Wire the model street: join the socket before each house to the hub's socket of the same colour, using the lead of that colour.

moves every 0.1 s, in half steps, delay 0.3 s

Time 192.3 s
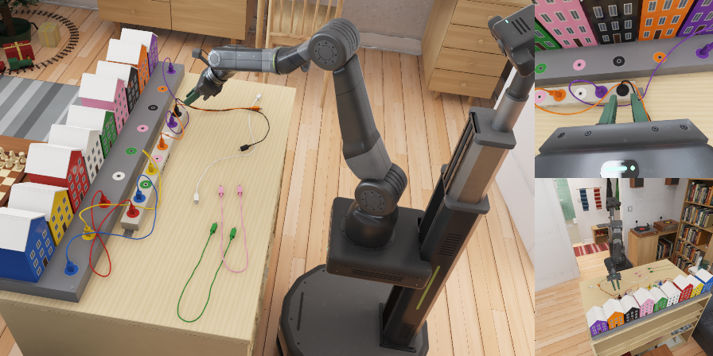C544 R457754593436577509514500599024e557662535

R617500551496486419500
R605508545497488408500
R593518538498490404500
R576532527502494403500
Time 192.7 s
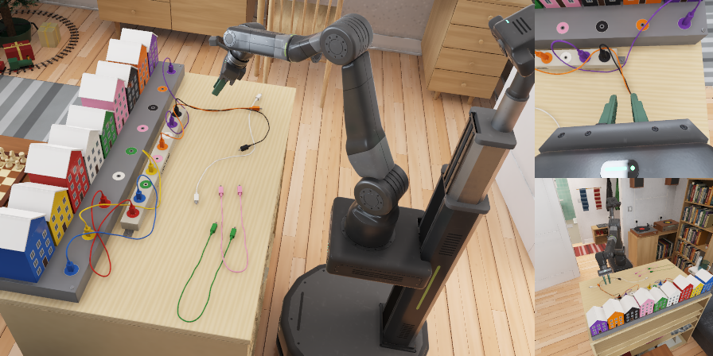C544 R481750604461592503505500600024e562661538

R564540520503496407500
R548546511504498419500
R534548504502498438500
R520536499502498465500
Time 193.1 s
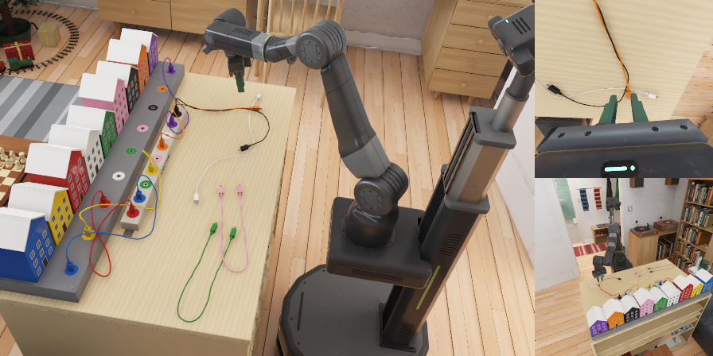C544 R501754613527596500498500600024e547672548

R512520497
R507506496501500498500
hold
hold
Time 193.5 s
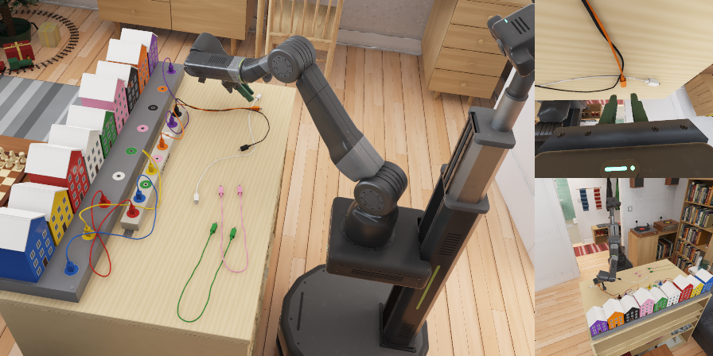C544 R509764615566575502497500600024e532687554

hold
hold
hold
R500502500500500500492
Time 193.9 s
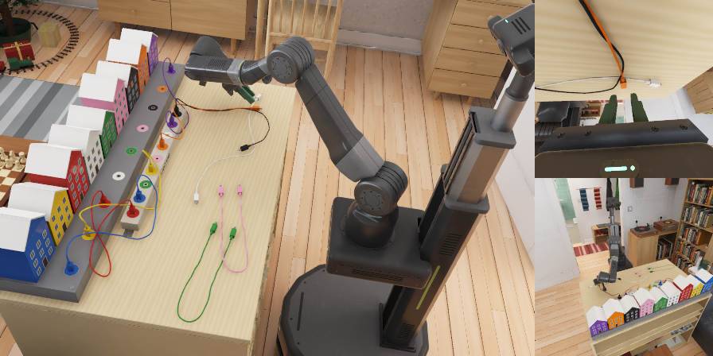C544 R509765614567574503497500600024e532687554

R502506500
R506510499
R510514498500502500500
R514524499
R516532498500500500500
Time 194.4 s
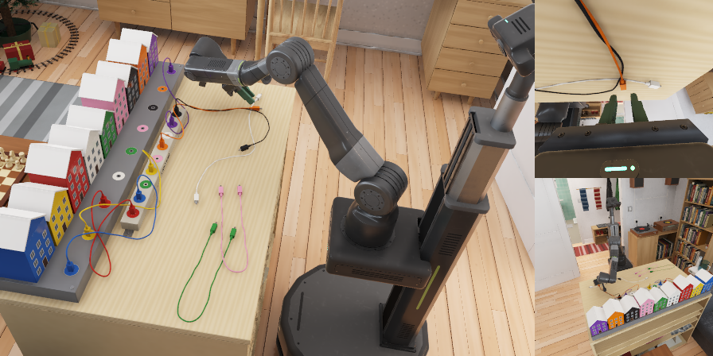C544 R509766615567574502497500600024e532688554

R514528499
R510518498
R506508499
hold
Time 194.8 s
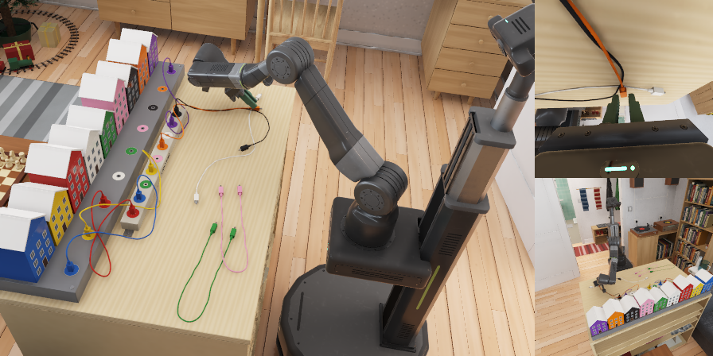C544 R512771615567574502497500600016e532688555

R501498498
R501498498500500500484
hold
hold
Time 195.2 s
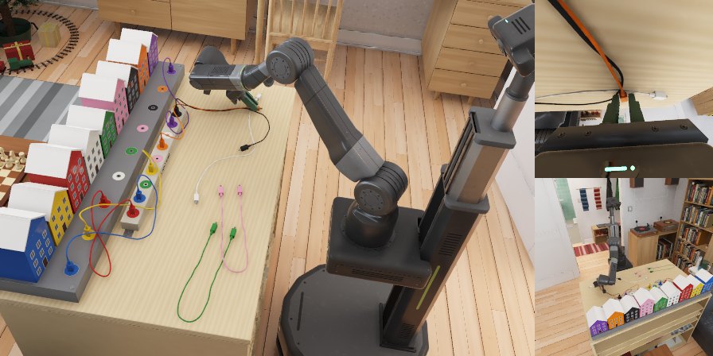C544 R513773615567574502497500600016e532689555

hold
hold
hold
hold
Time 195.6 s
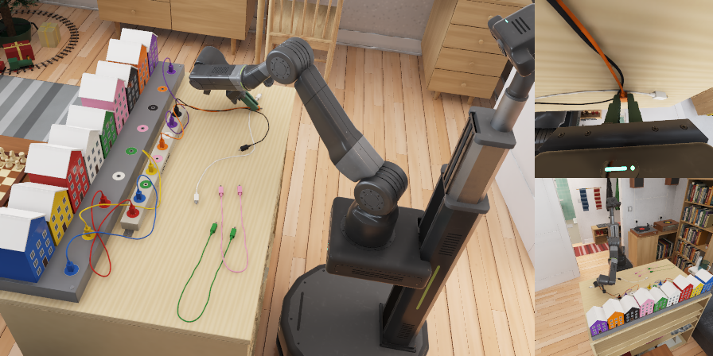C544 R513773615567574502497500600012e532689555

hold
R501484498
R500466498502500501500
R495438503509498502500
R487418507521494501500
R476412514545486510500
R467420518569478523500
R461432517573474541500
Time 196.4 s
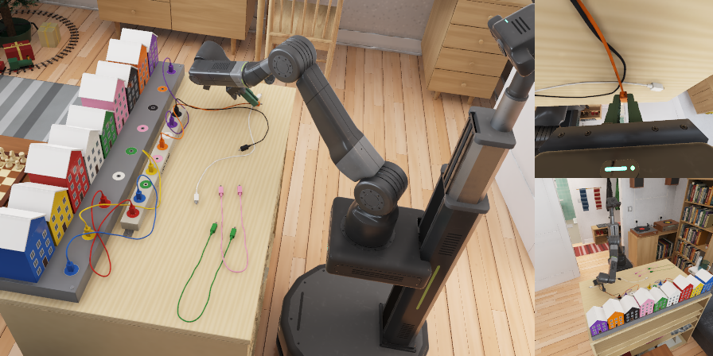C544 R512767615566575504497497600012e534686554

R457448518566474554500
R453460519553474568500
R447468519537472578500
R444474515516472585500
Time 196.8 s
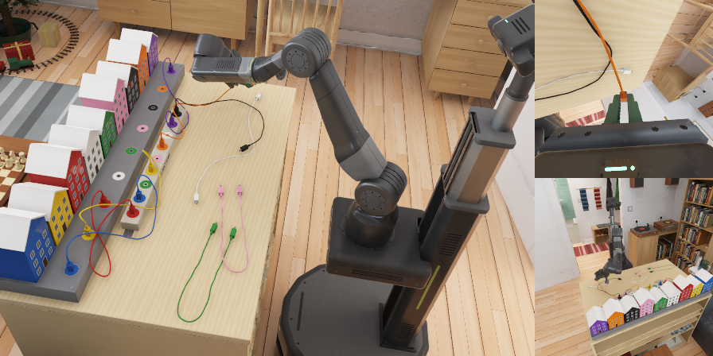C544 R505750619551574544488455589012e542672541

R444480513500472586500
R451484511488476573500
R461488509480480556500
R467490508476482547500
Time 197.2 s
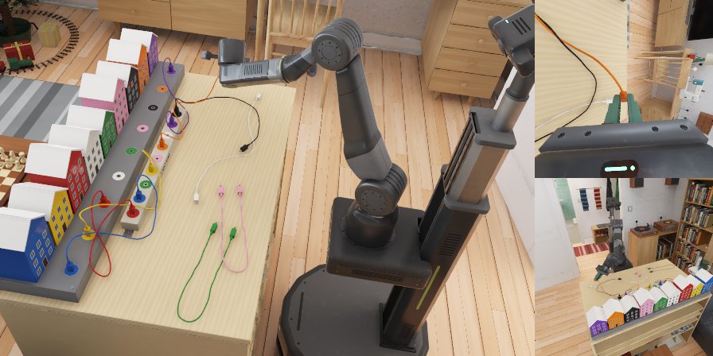C544 R494743623500572570506430572012e559660533

R471490507475486541500
R473492506474488531500
R472494502473488525500
R471494500470486523500
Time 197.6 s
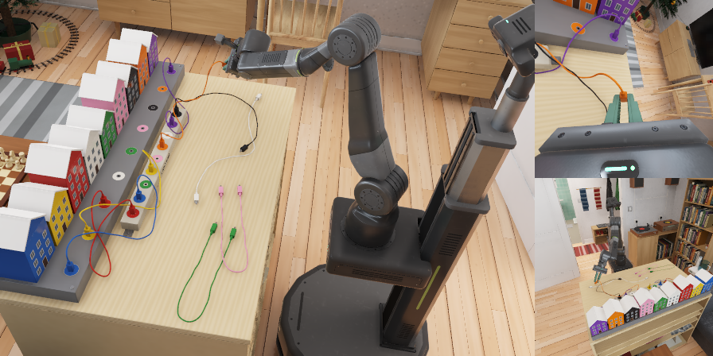C544 R485740625458570557522447582012e567657533

R467492499469486524500
R438490498460482522500
R404488494453480519500
R385498482464484512500
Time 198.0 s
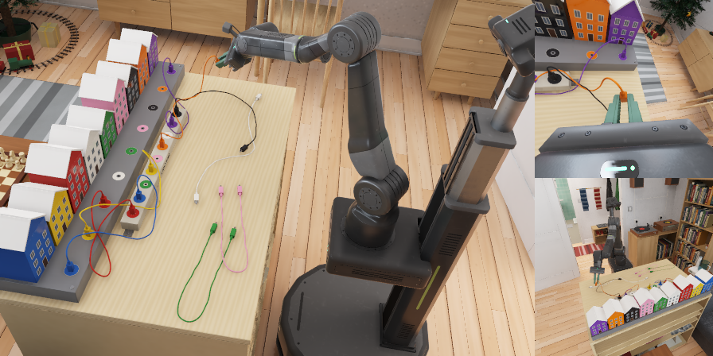C544 R479739627439569539524469592012e567658538

R384514467
R389538464
R400560474
R419572488
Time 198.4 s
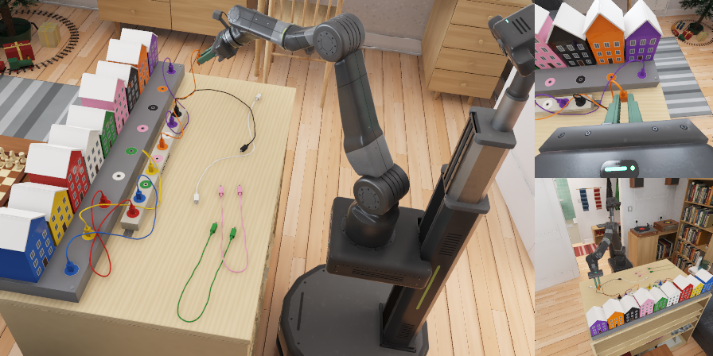C544 R461738626427568511514499599012e558666549

R439568496
R463548500
R482528500
R494510499
